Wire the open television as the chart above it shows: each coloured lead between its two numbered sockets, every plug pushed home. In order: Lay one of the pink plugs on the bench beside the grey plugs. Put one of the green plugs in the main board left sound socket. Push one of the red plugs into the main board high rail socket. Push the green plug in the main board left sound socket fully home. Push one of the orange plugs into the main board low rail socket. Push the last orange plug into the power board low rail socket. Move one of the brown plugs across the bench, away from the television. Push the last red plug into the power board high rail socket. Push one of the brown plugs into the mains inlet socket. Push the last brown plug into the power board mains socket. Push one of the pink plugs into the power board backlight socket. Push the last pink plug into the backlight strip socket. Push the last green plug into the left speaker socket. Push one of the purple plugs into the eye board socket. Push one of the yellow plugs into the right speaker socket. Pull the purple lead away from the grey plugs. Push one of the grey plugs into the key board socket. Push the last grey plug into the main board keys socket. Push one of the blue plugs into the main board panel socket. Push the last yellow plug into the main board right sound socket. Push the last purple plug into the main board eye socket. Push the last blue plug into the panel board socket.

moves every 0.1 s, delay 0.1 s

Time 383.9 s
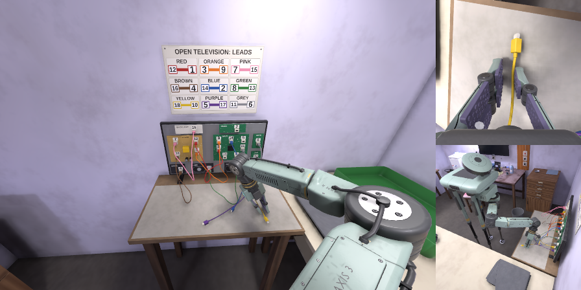C527 R549633360544589492413540472016e572558292 E497527

R500498500499501501506
R500488502496505505500
R501477504494509510500
R502471504493510512500
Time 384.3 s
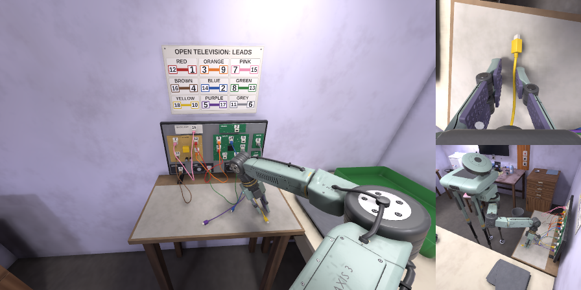C527 R549631360541590489411537474022e571558292 E497527

R502473503493510512500
R500483503495506508500
hold
R500500500
